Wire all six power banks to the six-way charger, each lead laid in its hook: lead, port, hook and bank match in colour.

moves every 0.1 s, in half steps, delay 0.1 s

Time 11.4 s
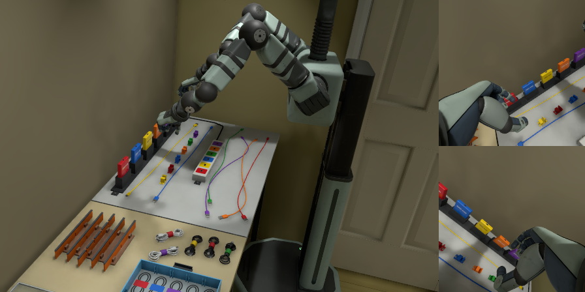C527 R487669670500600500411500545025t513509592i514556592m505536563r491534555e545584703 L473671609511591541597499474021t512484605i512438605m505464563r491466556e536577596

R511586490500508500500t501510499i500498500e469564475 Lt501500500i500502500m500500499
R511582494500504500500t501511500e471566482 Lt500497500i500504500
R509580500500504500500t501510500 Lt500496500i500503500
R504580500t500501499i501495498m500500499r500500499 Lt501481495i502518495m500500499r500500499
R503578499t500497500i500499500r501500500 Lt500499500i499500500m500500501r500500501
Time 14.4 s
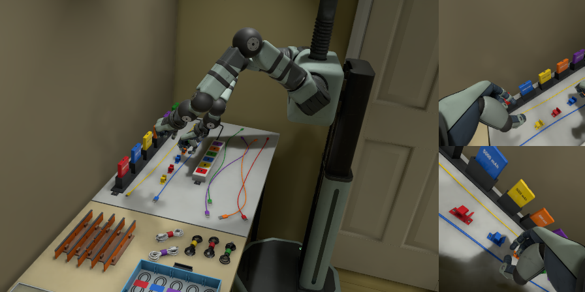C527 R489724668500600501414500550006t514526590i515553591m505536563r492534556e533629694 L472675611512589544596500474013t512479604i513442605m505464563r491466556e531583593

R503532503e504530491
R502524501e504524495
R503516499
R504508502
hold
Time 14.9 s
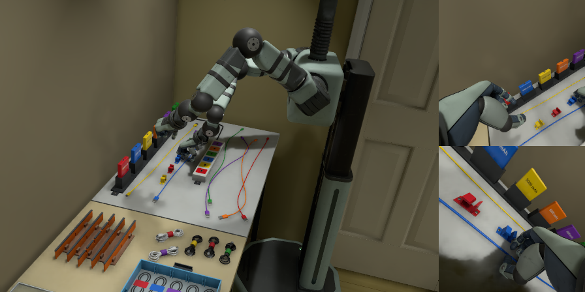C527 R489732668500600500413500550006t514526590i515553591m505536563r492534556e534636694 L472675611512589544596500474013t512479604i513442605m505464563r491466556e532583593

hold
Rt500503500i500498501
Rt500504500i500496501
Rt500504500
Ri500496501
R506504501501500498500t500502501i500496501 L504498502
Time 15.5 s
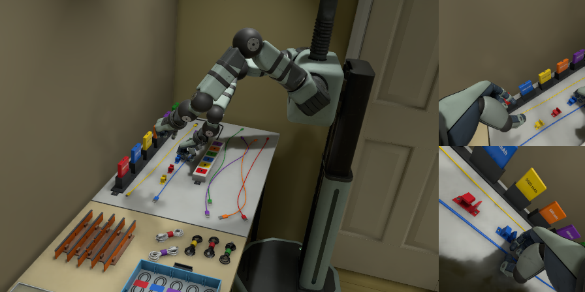C527 R488732668499600500413500550001t514530590i515550591m505536563r492534556e534636694 L472675611512589544596500474013t512479604i513442605m505464563r491466556e532583593

Rt500502501i500496501
Rt500503500i500496501
Rt500503500i500496500
R504504500t500504500i500496500
Rt500504500i500496500
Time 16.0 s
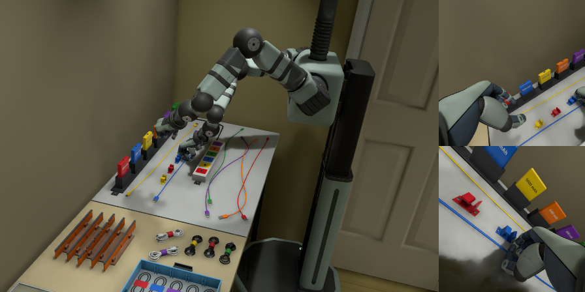C527 R488732668500600500413499550000t514533590i516545591m505536563r492534556e534636693 L472675611512589544596500474013t512479604i513442605m505464563r491466556e532583593

hold
Rt500501499i500499500
Rt501504498i501496498m500500499r500500499
Rt501506496i501494496m500500497r500500497
Rt501507496i501493496
Rm500500497
Rm500500497r500500498
Rr500500498
Rm500500497r500500498
R504500500r500500498
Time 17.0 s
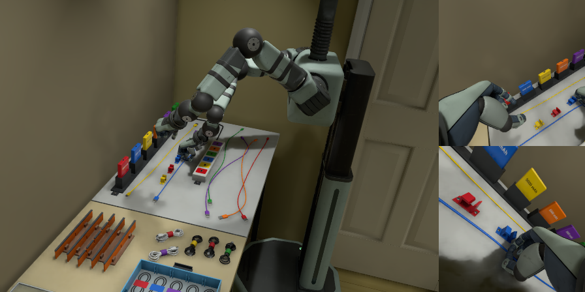C527 R488732668500600500413500550000t515534591i516544591m505536557r492534552e534636693 L472675611512589544596500474013t512479604i513442605m505464563r491466556e532583593

R504490500m500500497r500500498
R504474502r500500498
R503454503m500501498r500501498
R504442502500498500500
R504434502502496501500m500501499r500501499
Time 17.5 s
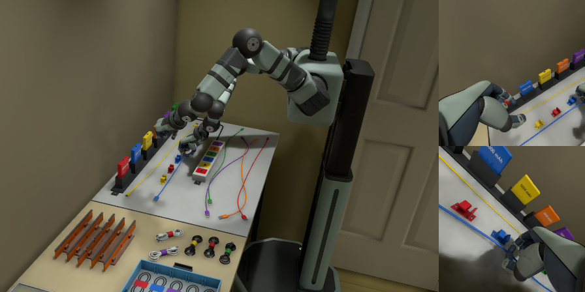C527 R489725668500600500413500550000t515534591i516544591m505537554r492534549e533632695 L472675611512589544596500474013t512479604i513442605m505464563r491466556e532583593

R504430502504488502500m500501499r500501499
R502430501504476502500
R501430503505470502500r500501499
R504430502507468503500
R504430500507466503500
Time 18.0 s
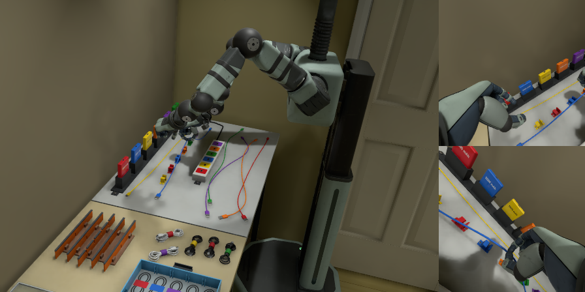C527 R489706668498600504405497532000t515534591i516544591m505538553r492536547e533616700 L472675611512589544596500474013t512479604i513442605m505464563r491466556e532583593

R504430500505464502500e510446537
R504432500505466502500e512450541
R502432501507466503500e516450538
R502430501507466503500
R504430502507464503500
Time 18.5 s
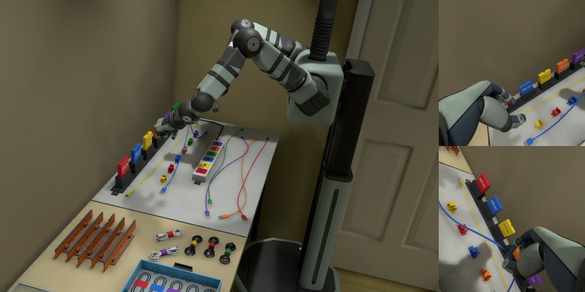C527 R489687668493599509400493499000t515534591i516544591m505538553r492536547e536600709 L472675611512589544596500474013t512479604i513442605m505464563r491466556e532583593

R504430500507464503500
R504430500505466502500
R503430499505466502500
R501430498507466503500
R500432496507466503500
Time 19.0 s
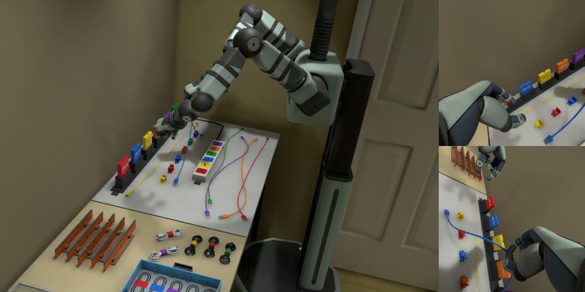C527 R489668667486598512406491466000t515534591i516544591m505538553r492536547e544587720 L472675611512589544596500474013t512479604i513442605m505464563r491466556e532583593

R498432490505466502500e520482529
R493432482505466502500e516486518
R490434474507466503500e513484501
R485436465507468503500e508486488 L496502500
R482436457505468502500 L481510498
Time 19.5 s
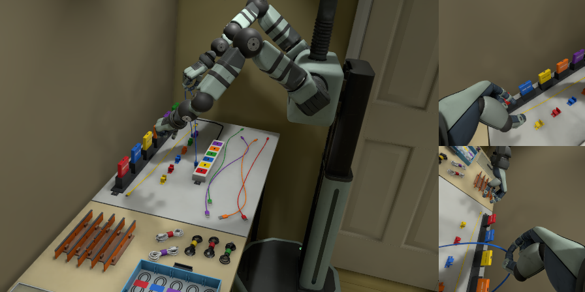C527 R486650662479597514422492438000t515534591i516544591m505538553r492536547e550580726 L472675611512589544596500474013t512479604i513442605m505464563r491466556e532583593

R480436452505468502500 L463524494
R478436451505470502500 L444536493
R478438451507470503500 L443538496
R479438449507468503500 L457530503
R480434452505468502500 L479518513
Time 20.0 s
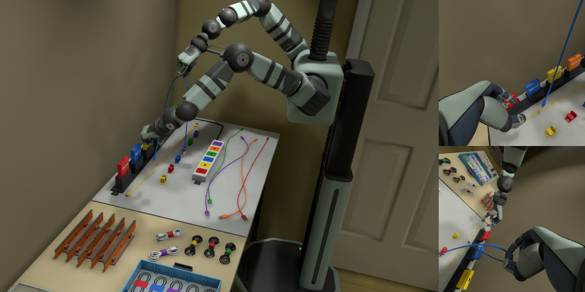C527 R479633648473596513444496417000t515534591i516544591m505538553r492536547e551576717 L459683610513589544596499473013t512479604i513442605m505464563r491466556e525594590

R482434452505468504500 L496508523
R481436454505470504500 L507504527
R479438453505470502500 L512504527
R484450462504476502500 L508502521
R495476482
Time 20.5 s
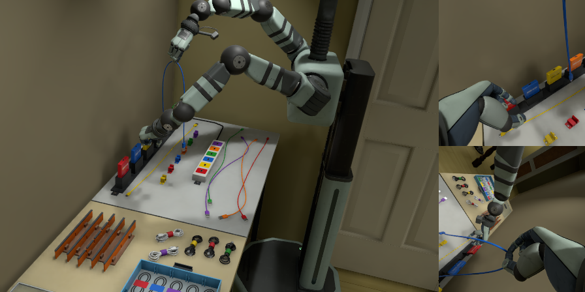C527 R473616635468594509471500404000t515534591i516544591m505538553r492536547e551577698 L459686616512589544596500474013t512479604i513442605m505464563r491466556e524597593

R500494500499498502500
R504498506499500502500
hold
hold
hold
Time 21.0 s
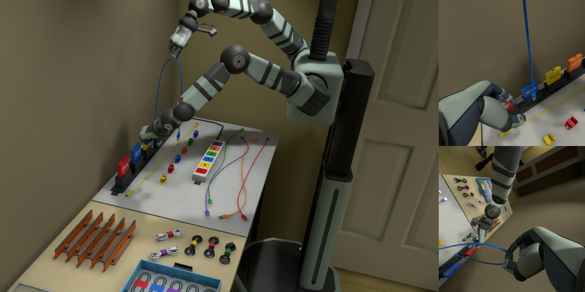C527 R472614634467594509473500404000t515534591i516544591m505538553r492536547e551579694 L459686617512589544596500474013t512479604i513442605m505464563r491466556e524597594

R504502502
hold
hold
R505498504500500500500
hold
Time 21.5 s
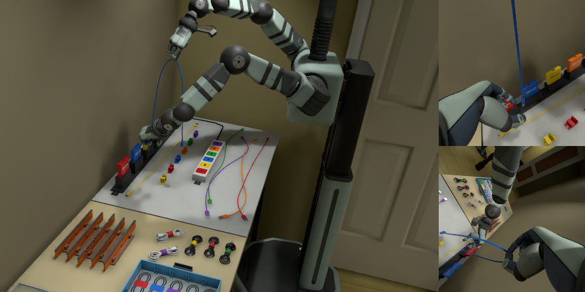C527 R472614633467594509473500404000t515534591i516544591m505538553r492536547e551579694 L459686616512589544596500474013t512479604i513442605m505464563r491466556e524597594

L502498501
hold
hold
hold
hold
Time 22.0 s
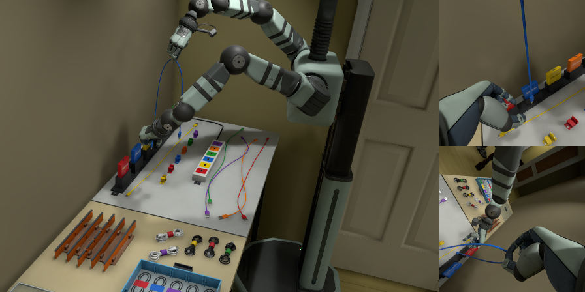C527 R472614633467594509473500404000t515534591i516544591m505538553r492536547e551579694 L459686616512589544596500474013t512479604i513442605m505464563r491466556e524597594

hold
hold
hold
hold
hold
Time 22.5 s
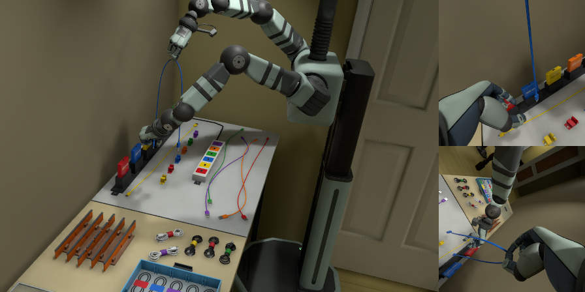C527 R472614633467594509473500404000t515534591i516544591m505538553r492536547e551579694 L459686616512589544596500474013t512479604i513442605m505464563r491466556e524597594

hold
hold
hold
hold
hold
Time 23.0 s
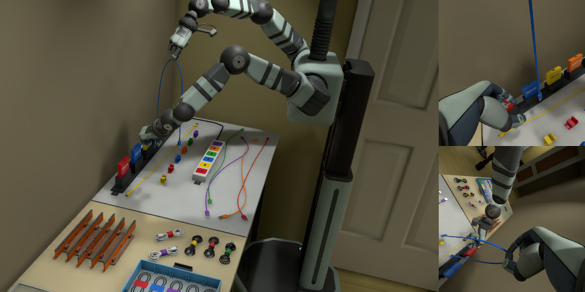C527 R472614633467594509473500404000t515534591i516544591m505538553r492536547e551579694 L459686616512589544596500474013t512479604i513442605m505464563r491466556e524597594

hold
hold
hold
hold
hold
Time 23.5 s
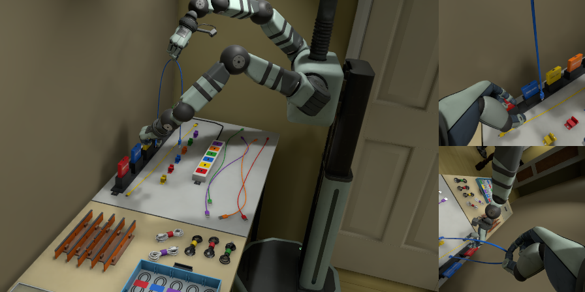C527 R472614633467594509473500404000t515534591i516544591m505538553r492536547e551579694 L459686616512589544596500474013t512479604i513442605m505464563r491466556e524597594

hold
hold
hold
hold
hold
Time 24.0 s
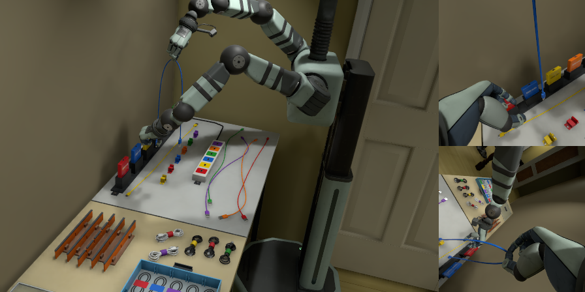C527 R472614633467594509473500404000t515534591i516544591m505538553r492536547e551579694 L459686616512589544596500474013t512479604i513442605m505464563r491466556e524597594

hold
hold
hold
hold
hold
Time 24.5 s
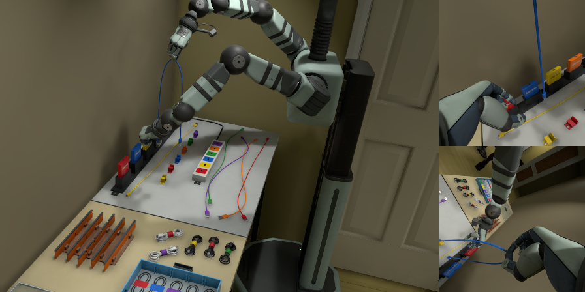C527 R472614633467594509473500404000t515534591i516544591m505538553r492536547e551579694 L459686616512589544596500474013t512479604i513442605m505464563r491466556e524597594

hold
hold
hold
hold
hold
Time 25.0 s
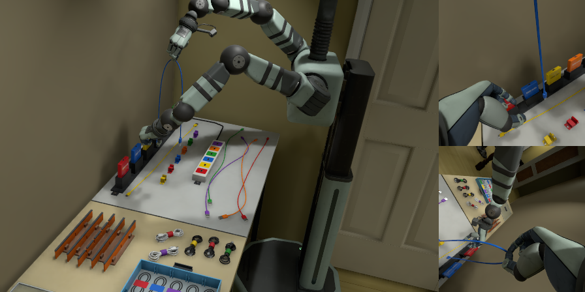C527 R472614633467594509473500404000t515534591i516544591m505538553r492536547e551579694 L459686616512589544596500474013t512479604i513442605m505464563r491466556e524597594

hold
L506508525500486500500
L512516547500470500500
L516518558499466502500
L515518555499470502500
L509516543500478500500
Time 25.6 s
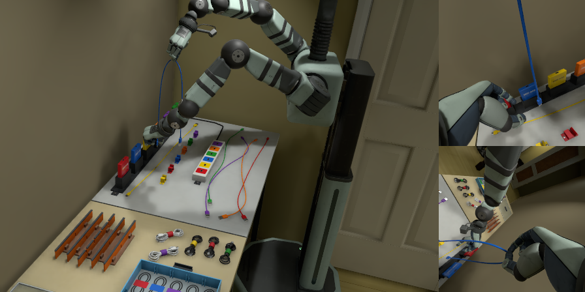C527 R472614633467594509473500404000t515534591i516544591m505538553r492536547e551579694 L460689624504589546600500491013t512479604i513442605m505464563r491466556e524594602

L505514533500488500500
L504512526
L503510523
L502504516
L502500510
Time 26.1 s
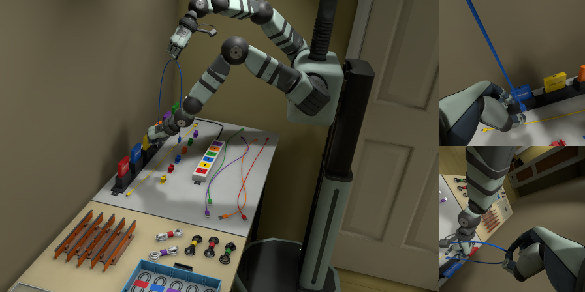C527 R472614633467594509473500404000t515534591i516544591m505538553r492536547e551579694 L461693633499589546600500501013t512479604i513442605m505464563r491466556e524594609

hold
hold
L504500502
hold
hold
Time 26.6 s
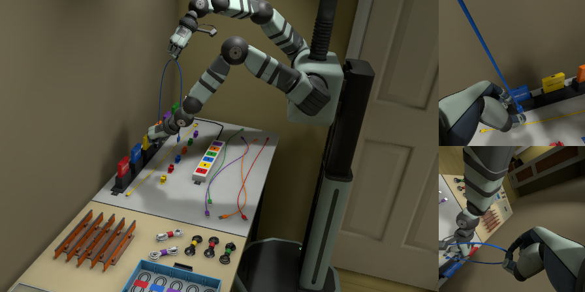C527 R472614633467594509473500404000t515534591i516544591m505538553r492536547e551579694 L461694634499589546600500501013t512479604i513442605m505464563r491466556e524594610

hold
L503500503t500496500i500502500
L504502506t500495500i500504500
Lt500495500
Lt500496500i500504500
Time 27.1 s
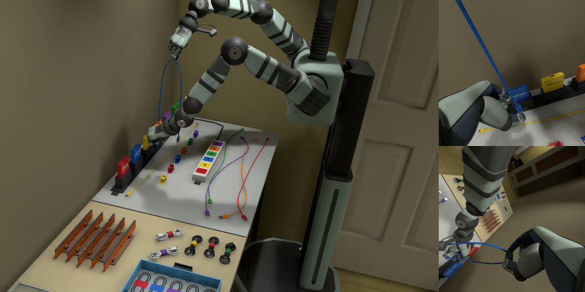C527 R472614633467594509473500404000t515534591i516544591m505538553r492536547e551579694 L461694635499589546600500501010t512476604i513444605m505464563r491466556e524595610

L504498502t500496500i500504500
Lt500496500i500504500
Lt500496500i500504500
Lt500496500i500504500
Lt500496500i500504500
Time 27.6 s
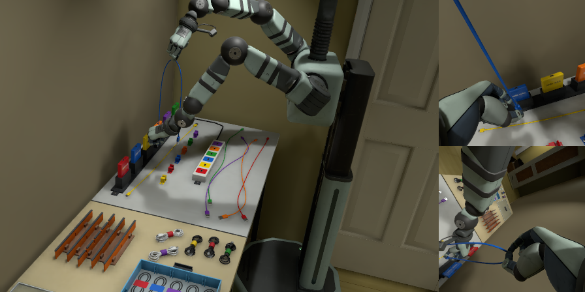C527 R472614633467594509473500404000t515534591i516544591m505538553r492536547e551579694 L461694635499589546600500501001t513470604i513450605m505464563r491466556e524595610

Lt500496500i501505500
Lt500499499i500502499
Lt501495498i501506498m500500498r500500498
Lt501493497i501506497m500500497
Lt501492498i501506498r500500497
